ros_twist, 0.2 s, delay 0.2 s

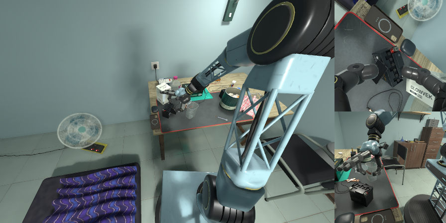R 626 190 893, 7 58 -81, 68 58 46, 40, tips 0 -33 158, 30 125 157, 0 30 160, -30 125 157. Base. Head 2 48. Camera 19 206 1498, 67 2 -74, 3 -100 0

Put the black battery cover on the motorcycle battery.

twist: {linear: {x: -0.007, y: -0.014, z: -0.030}, angular: {x: 0.15, y: -0.12, z: -0.64}}
gripper: {position: 0.040}
thumb: {thumb_x: 0.000, thumb_y: 0.000, thumb_z: 0.000}
index: {index_x: 0.000, index_y: 0.000, index_z: 0.000}
middle: {middle_x: 0.000, middle_y: 0.000, middle_z: 0.000}
ring: {ring_x: 0.000, ring_y: 0.000, ring_z: 0.000}
cmd_vel: {linear: {x: 0.000, y: 0.000}, angular: {z: 0.00}}
head: {pan: 0.00, tilt: 0.00}
